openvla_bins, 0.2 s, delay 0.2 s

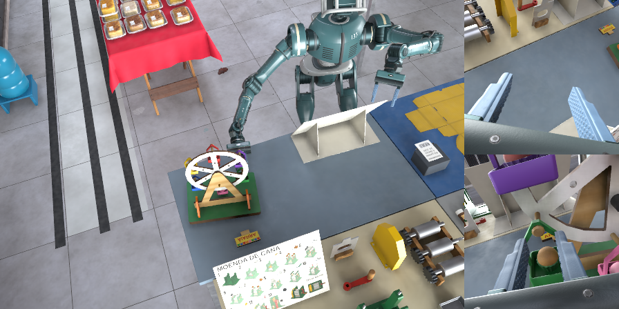R 43 58 1790, 12 86 -50, -99 14 1, 32. L 625 -220 1621, -24 96 15, -91 -27 31, 68. Base. Camera 1631, -9 -60 -79

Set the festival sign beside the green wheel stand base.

128 130 127 128 128 128 61 128 128 128 128 128 128 157 128 128 128
